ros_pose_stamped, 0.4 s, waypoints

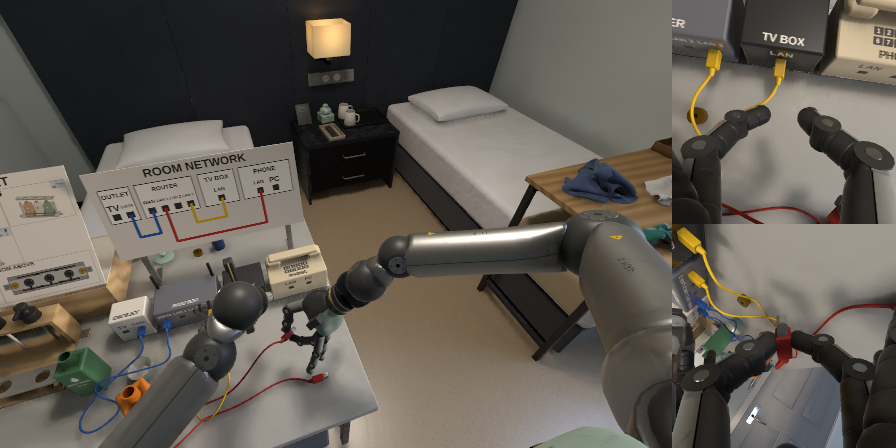R 497 -50 893, 18 64 -74, -72 -43 -54, 7, tips 0 -13 144, 23 88 141, 0 11 145, -23 84 143. L 580 30 922, 58 1 -81, 5 -100 2, 21, tips 0 20 145, 23 -102 130, 0 -18 146, -23 -102 130. Base. Camera 134 -28 1541, 70 -24 -68, -33 -95 0
right_pose: {position: {x: 0.4970, y: -0.0497, z: 0.8928}, orientation: {x: -0.843, y: 0.402, z: 0.062, w: 0.352}}
right_gripper: {position: 0.0068}
right_thumb: {thumb_x: 0.0000, thumb_y: -0.0133, thumb_z: 0.1439}
right_index: {index_x: 0.0230, index_y: 0.0883, index_z: 0.1406}
right_middle: {middle_x: 0.0000, middle_y: 0.0111, middle_z: 0.1453}
right_ring: {ring_x: -0.0230, ring_y: 0.0838, ring_z: 0.1427}
left_pose: {position: {x: 0.5803, y: 0.0300, z: 0.9223}, orientation: {x: 0.952, y: 0.028, z: 0.306, w: 0.002}}
left_gripper: {position: 0.0211}
left_thumb: {thumb_x: 0.0000, thumb_y: 0.0204, thumb_z: 0.1449}
left_index: {index_x: 0.0230, index_y: -0.1020, index_z: 0.1297}
left_middle: {middle_x: 0.0000, middle_y: -0.0185, middle_z: 0.1463}
left_ring: {ring_x: -0.0230, ring_y: -0.1018, ring_z: 0.1300}
base: {forward: 0.0000, left: 0.0000, turn_left: 0.000}

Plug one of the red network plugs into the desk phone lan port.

right_pose: {position: {x: 0.5136, y: -0.0347, z: 0.9078}, orientation: {x: -0.827, y: 0.246, z: 0.059, w: 0.502}}
right_gripper: {position: 0.0000}
right_thumb: {thumb_x: 0.0000, thumb_y: 0.0031, thumb_z: 0.1359}
right_index: {index_x: 0.0230, index_y: 0.0887, index_z: 0.1402}
right_middle: {middle_x: 0.0000, middle_y: -0.0134, middle_z: 0.1323}
right_ring: {ring_x: -0.0230, ring_y: 0.0811, ring_z: 0.1437}
left_pose: {position: {x: 0.5261, y: 0.0192, z: 0.9525}, orientation: {x: 0.949, y: 0.011, z: 0.311, w: 0.043}}
left_gripper: {position: 0.0214}
left_thumb: {thumb_x: 0.0000, thumb_y: 0.0205, thumb_z: 0.1450}
left_index: {index_x: 0.0230, index_y: -0.1023, index_z: 0.1294}
left_middle: {middle_x: 0.0000, middle_y: -0.0190, middle_z: 0.1466}
left_ring: {ring_x: -0.0230, ring_y: -0.1037, ring_z: 0.1280}
base: {forward: -0.0001, left: 0.0000, turn_left: 0.000}
